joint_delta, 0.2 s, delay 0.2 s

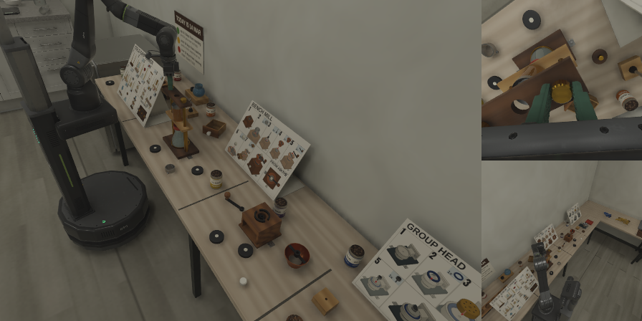R joints 45 29 82 0 69 168, 355 -390 315, 0 0 -100, 55 83 0, 27. Torso joints 530. Base. Camera -330 -1575 982, 55 54 -64, 74 -67 7

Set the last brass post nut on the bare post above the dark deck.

R500503499500506503515 B500500500
